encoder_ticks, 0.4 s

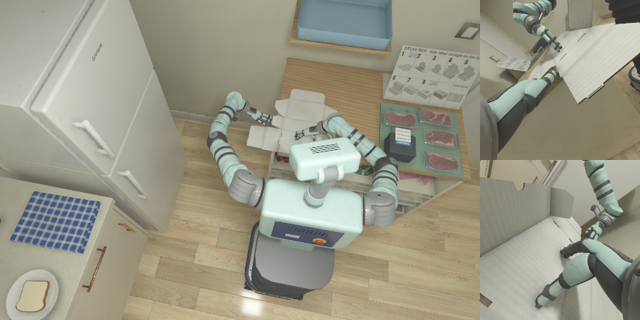R joints 57 31 -51 87 101 -75 -15, 474 -3 893, 1 2 -100, 3 100 2, 81, tips 13 -10 103, 18 89 104, 4 90 105. L joints 55 46 -47 50 141 -87 -64, 556 256 859, 1 -16 -99, -6 98 -17, 23, tips 46 -87 62, 22 -118 85, 4 -128 86. Torso joints 280. Base. Camera -345 170 2250, 43 9 -90, 18 -98 -1
2693,2399,1463,3038,3193,1196,1877,81,13,-10,103,18,89,104,4,90,105,2671,2568,1515,2617,3650,1060,1322,23,46,-87,62,22,-118,85,4,-128,86,280,0,0,2048

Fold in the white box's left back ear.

2698,2395,1454,3028,3193,1186,1881,81,13,-10,103,18,89,104,5,85,107,2713,2597,1477,2789,3568,1126,1489,23,47,-87,63,22,-120,81,4,-129,86,279,0,0,2048
